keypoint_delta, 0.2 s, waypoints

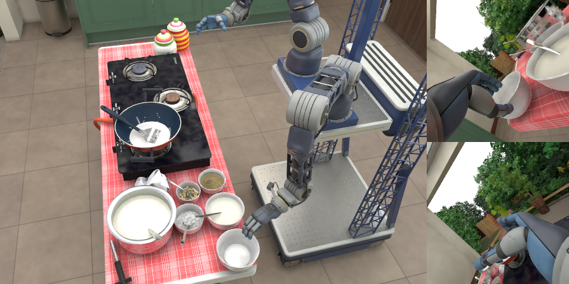R 4 797 1356, -5 -9 -99, -100 -2 5, 81, tips 13 -10 103, 18 89 104, 3 90 105, -11 90 102. L 143 1160 691, -39 86 -32, 70 50 51, 40, tips 13 -13 104, 18 -66 105, 4 -66 106, -11 -67 102. Camera 1247, 1 73 69, 100 -1 0

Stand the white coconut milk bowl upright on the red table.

R500500500 L541441527489503498470468483t500510501i500490500m500490500r500490500
